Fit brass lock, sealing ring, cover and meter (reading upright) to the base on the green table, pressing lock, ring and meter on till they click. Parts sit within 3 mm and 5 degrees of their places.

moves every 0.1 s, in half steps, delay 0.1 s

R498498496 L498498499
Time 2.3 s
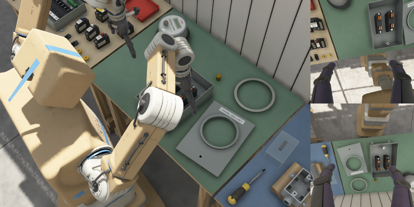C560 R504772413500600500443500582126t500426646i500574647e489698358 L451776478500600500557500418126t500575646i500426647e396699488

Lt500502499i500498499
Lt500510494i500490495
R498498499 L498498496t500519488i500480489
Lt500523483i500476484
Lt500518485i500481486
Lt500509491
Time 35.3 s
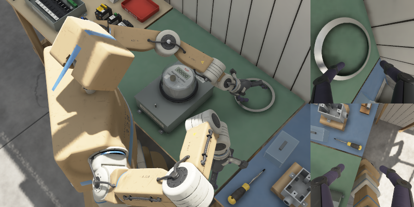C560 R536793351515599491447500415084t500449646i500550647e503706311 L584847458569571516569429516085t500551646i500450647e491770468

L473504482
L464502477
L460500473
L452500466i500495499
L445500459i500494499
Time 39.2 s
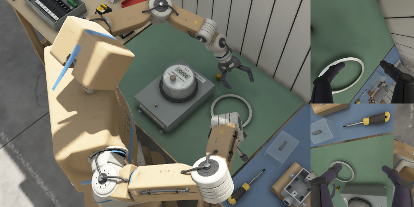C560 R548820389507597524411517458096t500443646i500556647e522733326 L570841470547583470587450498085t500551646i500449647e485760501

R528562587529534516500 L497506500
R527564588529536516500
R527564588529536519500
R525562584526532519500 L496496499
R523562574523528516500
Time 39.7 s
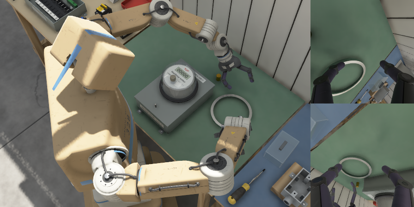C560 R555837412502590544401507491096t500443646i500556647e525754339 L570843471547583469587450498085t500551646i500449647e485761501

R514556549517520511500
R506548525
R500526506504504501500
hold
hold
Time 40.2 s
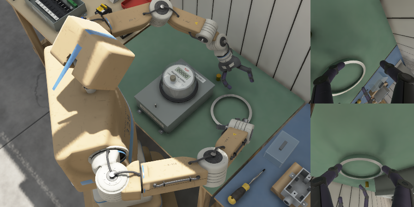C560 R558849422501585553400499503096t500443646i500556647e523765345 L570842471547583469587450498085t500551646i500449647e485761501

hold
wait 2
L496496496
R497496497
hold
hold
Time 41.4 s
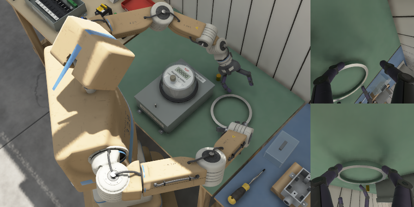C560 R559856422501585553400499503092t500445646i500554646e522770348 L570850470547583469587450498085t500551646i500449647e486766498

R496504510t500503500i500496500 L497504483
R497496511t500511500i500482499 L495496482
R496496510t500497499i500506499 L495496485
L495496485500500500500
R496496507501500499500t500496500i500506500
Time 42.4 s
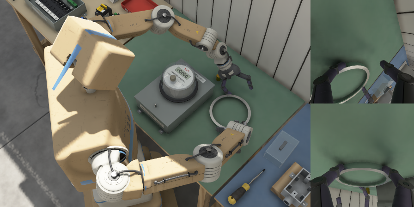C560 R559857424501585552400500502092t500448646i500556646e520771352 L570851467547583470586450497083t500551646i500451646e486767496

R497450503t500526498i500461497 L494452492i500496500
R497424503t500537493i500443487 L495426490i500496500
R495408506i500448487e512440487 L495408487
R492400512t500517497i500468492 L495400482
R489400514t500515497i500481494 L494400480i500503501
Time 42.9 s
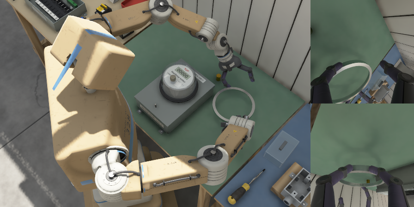C560 R559840422502586551400501503036t500469645i500521643e524758345 L570834469547584472586450495090t500551646i500444646e485755502

R484404517t500516497i500491499 L488404483i500505501
R478410520t500512498i500498501 L480410486i500506501
R471416525503496500500t500508499i500501501 L471416490492496500500i500507501
R464424527t500504500i500501501 L464424494492494500500i500508501
R454430531504496501500t500502500i500503501 L456430497i500508502
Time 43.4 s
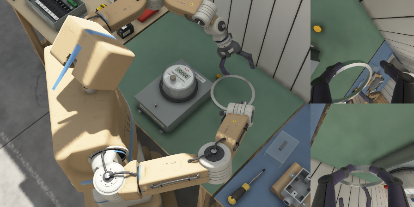C560 R555820424502586551400501503036t500472645i500524644e524745342 L565813471547584472586450496089t500551646i500445646e480742509

R449438534504494501500t500501500i500504502 L450438500493494502500i500509502
R442444538i500505502 L442442503492492500500i500510501
R433450542504492501500t500499500i500506502 L434448506492492500500i500511501e450474544
R425458545504492501500e491474521 L424458511492492500500
R418464546504492501500e491480527 L420464512492492500500i500510501
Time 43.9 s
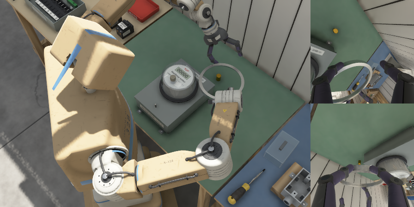C560 R541808430500586551400500500036t500472645i500524644e523738342 L549802478548584474586450498087t500551646i500447647e467734521

R412470549503492500500i500507502e491486533 L414470515492490500500i500510501
R407474552504490501500t500499501e490490537 L409474518492490500500i500510501
R405478554504490501500 L406478518492490500500
R402480551504488501500 L407478522492490500500i500512501
R405484548504488501500 L411482521493490499500i500513500
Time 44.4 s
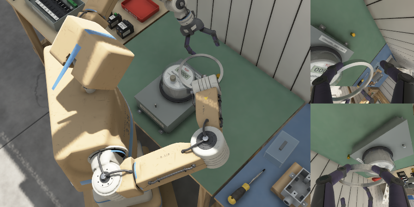C560 R521803440499586551400500497048t500465646i500530646e520734350 L526797487549584476587450503088t500551646i500446647e447734533

R411492545504488501500 L417490518493490499500i500514500
R432510537504488501500 L439510509i500515500
R450526530 L462526503i500515501
R467536521 L481536493493494499500i500516501
R478536515 L494534489
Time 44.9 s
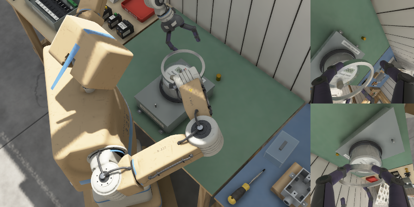C560 R508807446497586551400500493049t500464646i500530646e518737357 L512801493549584477587450505088t500551646i500446646e433740539

R483522512 L500520486493494499500i500517501
Li500517501
Li500518500
Ri500501500
L504494484
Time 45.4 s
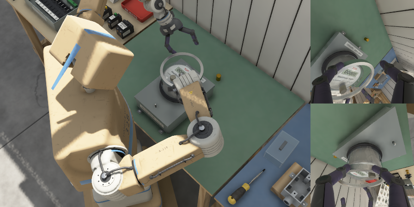C560 R507811446497586551400500494051t500463647i500531646e519739358 L511805493549584477587451505086t500551646i500448646e433742539

R482494508504492504500t500498499i500507500 L499496480493494499500i500518500
R475494504503492506500t500485499i500519500 L494498478i500517501
R472496501503492506500t500484499 L491498475493496502500i500517501
R474498498502492504500t500489499 L489498479493496502500
Ri500505500 L494496483
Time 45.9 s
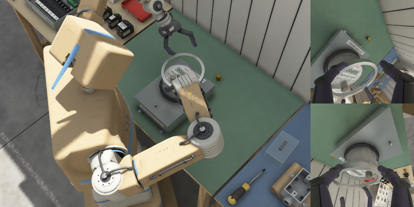C560 R504811445494586551400498493091t500440644i500548646e519739357 L509805490547585476588453506079t500551646i500455647e433742539

R489496503t500504501 Li500510500
Rt500508502 Li500508500
Rt500511502 Li500506500
Rt500514502 Li500505500
Rt500515502 Li500504500
Rt500515502 Li500505500
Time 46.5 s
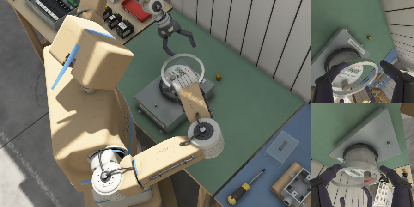C560 R504811445494586551400497493093t500441645i500550647e519739357 L508805490547585476588453507082t500551646i500453647e433742539

Rt500515502 Li500506500
Rt500514501
Rt500513501
Rt500512500
Li500511500
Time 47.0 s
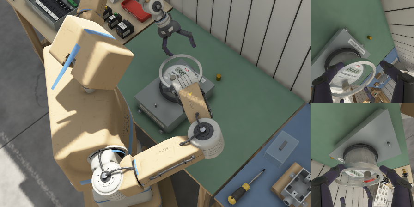C560 R504811445494586551400497493085t500449646i500550647e519739357 L508805490547585476588454507087t500551646i500447646e433742539

Rt500511500 Li500512501
Li500513501
R487496505503494503500 L503496489496496499500i500514501
R480500506502494504500t500509500 L497502489494496500500
R476506508502494507500t500508501 L493510490493496502500i500515501
R479518508 L494518492i500515501
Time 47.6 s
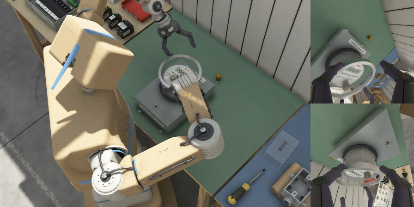C560 R503812445493586550400496493083t500450646i500550647e519740357 L507806490546586476589455507087t500551646i500447646e432743539

R485526508 L500526489496496499500i500516501
R489534506 L503534489
R490542507t500509500 L502540489e504512501
R490546507 L504546490i500515500
R487548507 L504546490i500515500
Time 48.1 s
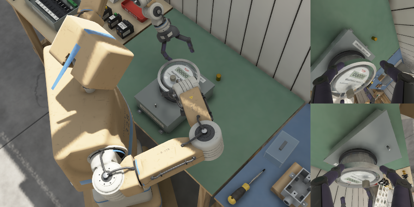C560 R502821445492586550400494493084t500449646i500550647e520747358 L506816490544586475589456507085t500551646i500449647e433746540

R489546506 L504544490
R490536507t500509500 L503534489
R490518507 L503518489
hold
hold
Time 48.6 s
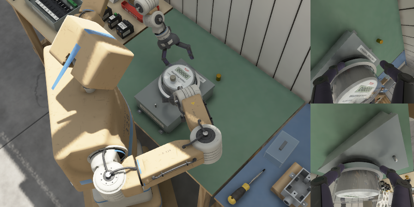C560 R502831445492586550400494493084t500449646i500550647e520753359 L506825491544586475589456507084t500551646i500450647e434749540

hold
R486498506 L503498489
R486504506e496500513 L501502487
R485512508e495506514 L501510487
R488514510 L504514484i500513500
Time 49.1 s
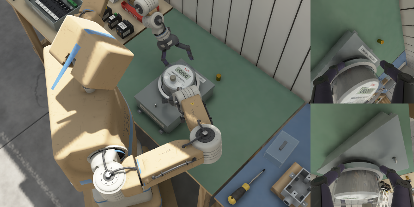C560 R502832445492586550400495493085t500449646i500550647e520753359 L506827490545586475589456507084t500551646i500450647e434749540

R488512516t500509500 L505512480
R488506519 L506506476
R485504519 L505502474i500514501
R484506517 L506504476
R483510515t500514501 L509508479
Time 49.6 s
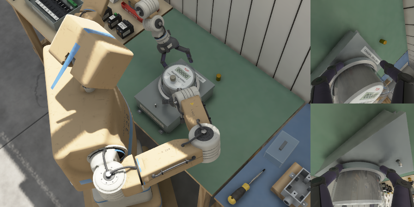C560 R502835446493586550400495495089t500445645i500550647e519755361 L505830490543587476590457506087t500551646i500447646e436750540

R485510513t500515501 L511510480i500517501
R485508513t500516501 Li500517502
R485506510t500517502
R483500503 L511500488i500517503
R484494496t500517502 L510494495
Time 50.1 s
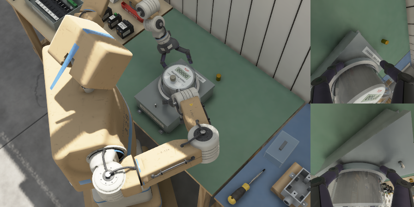C560 R502836446494586551400497495088t500446645i500550647e519756360 L505831490542587475591458506086t500551646i500448645e437750539

R486488495t500518501 L508488497i500518503
R486484498 L506482497i500519502
R486484500t500515500 Li500520501
L504486493i500521500
hold
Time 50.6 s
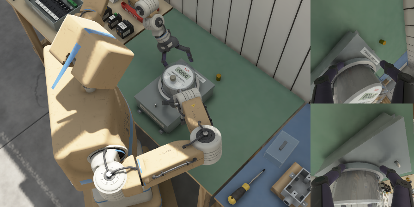C560 R502835445491586550400494493083t500451647i500550647e520755359 L506830491544586475590456508087t500551646i500447648e434751540

R487492505503494500500t500513499 Li500521499
Rt500512499
Li500521498
Rt500511499 Li500521498
R489490503t500506500i500505500 L505490494t500506500i500515499
R490490493t500504500i500506500 L510488507i500513499
R492490482t500503500 L512486519i500512500
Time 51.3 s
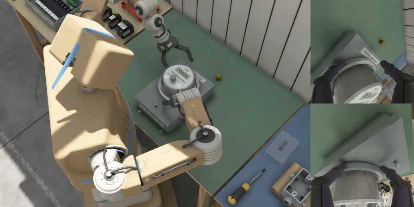C560 R501834444491586551401494492087t500450646i500554647e520755358 L506829491545586475589455508088t500555646i500451647e433751540

R496494475t500501500 L508490524i500509500
R501498476t500497500 L499496521i500490500
R501498482t500492500 L498498511i500485500
Rt500492500 Li500486499
L499496499
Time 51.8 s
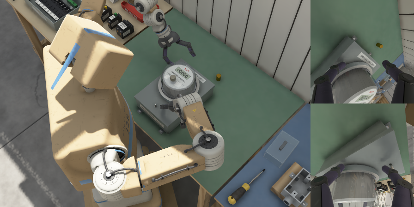C560 R501834440490585551401494490093t500446646i500556647e522755354 L507828496546585474589455510093t500557646i500447647e430751541

hold
Li500498500
hold
L500496497
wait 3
R504490479 L508484494504504501500t500487500i500512500
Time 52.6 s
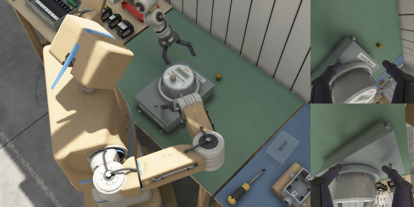C560 R501834440490585551401494490095t500444646i500556647e522755354 L508828496546585474589455510097t500557646i500443646e431751541

R510480454 L524474492513508504500
R518470429 L556480487527520509500i500512500
R521466410 L589496482540534516500t500496500i500512500e657452439
R525462403 L608506478547542520500t500498500i500512500e676448407
R525460400e503462398 L614508478549544524500t500497500i500512500
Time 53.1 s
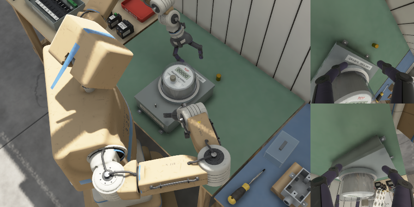C560 R506827422490585551401495490095t500444646i500556647e525750336 L524827493533594488592465480065t500543646i500461647e458742530

R524458399 L607514480546544524500t500494500i500505500
R523458400 L596520480540540524500t500493500i500501500
R523458400 L576532484532534522500t500489499i500515497
R524460399 L559542487523526516500t500496500i500503500
R524460402 L541552492516518509500t500497500i500504500
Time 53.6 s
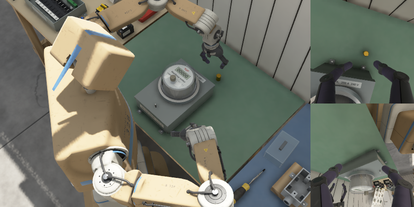C560 R512817397491585552401495490096t500444646i500556647e520743308 L546834489512599510583495445042t500533645i500474645e487743495

R520464412 L525558496510512504500i500495501e532574426
R515470432 L510556498506506503500e517572447
R511478450 L500550503t500499500e509558464
R505488472 L496532504e502536483
R501490493 L496508504
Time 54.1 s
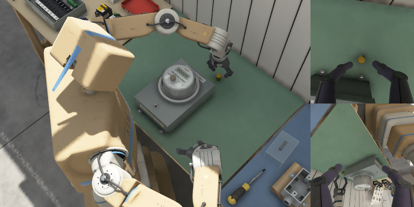C560 R517811381490585552401495490096t500444646i500556647e512741292 L550846488510599514580500440046t500532646i500470646e492757483

L494502503
hold
hold
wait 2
L493496502
R497498503 L490496505
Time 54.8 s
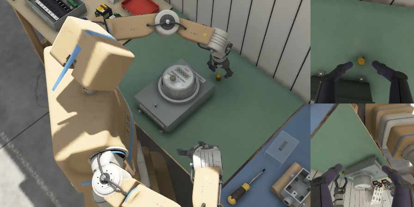C560 R517811381490585551401494490096t500444646i500556647e512740292 L550847489510599514580500440046t500532646i500470646e492757483

hold
R497498503
hold
L494498500
L494502500t500496500i500504500
L496516502
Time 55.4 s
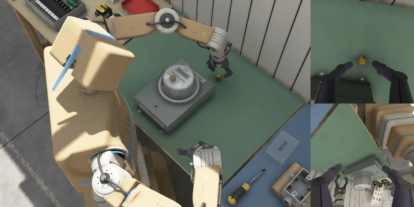C560 R517811381490585551401494490096t500444646i500556647e512740292 L549847489510599514580500440044t500531646i500470646e491757484

L496530502t500496500i500504500
L496534502t500499500i500501500
L494530500t500495499i500508498
L494516500t500500501i500500501
Lt500493499i500509498
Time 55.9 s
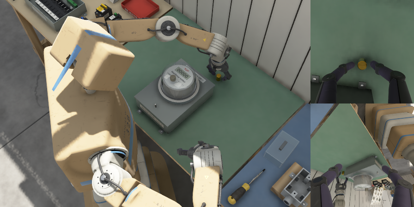C560 R517811381490585551401494490096t500444646i500556647e512740292 L550855489510599514580500440032t500525646i500477646e492763481

Lt500500501i500500501
Lt500494498i500509498
Lt500496500i500502501
Li500503501
Lt500498501i500497501
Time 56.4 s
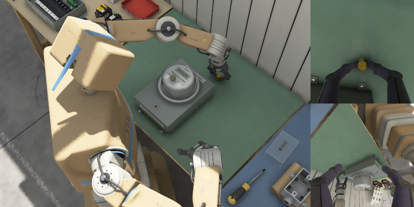C560 R517811381490585551401494490096t500444646i500556647e512740292 L550855489510599514580500440021t500519645i500481646e491763481

Lt500497501
Lt500496500
Lt500499500i500502500
Lt500494497i500512496
Lt500488494i500521492
Lt500484493i500525489
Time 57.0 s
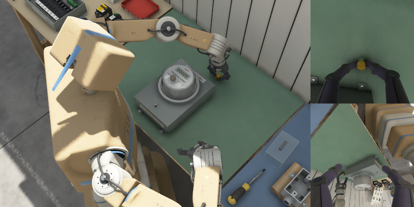C560 R517811381490585551401494490096t500444646i500556647e512740292 L550855489510599514580500440018t500516645i500482646e491763481

Li500523490
Li500523490
hold
Lt500490496i500516494
Lt500494498i500509497
L494492500
L494470500
L494444500
